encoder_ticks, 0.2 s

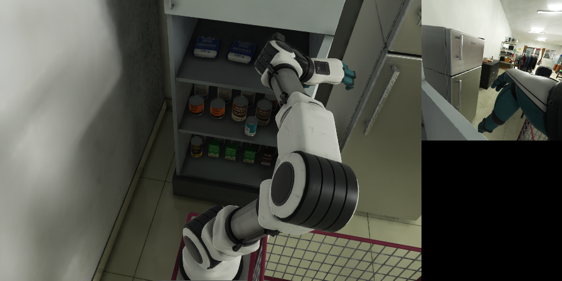R joints 42 -29 -43 126 96 -68 -57, 44 -496 1247, -22 -50 -84, -94 -11 31, 85, tips 15 -3 124, 21 97 126, 4 97 126, -13 98 122. Camera 223 334 1880, 10 -66 -75, -98 -18 3
2527,1717,1560,3477,3145,1274,1401,85,15,-3,124,21,97,126,4,97,126,-13,98,122

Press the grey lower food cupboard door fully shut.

2524,1633,1505,3487,3192,1317,1251,86,15,-4,125,21,97,126,4,97,126,-13,98,122
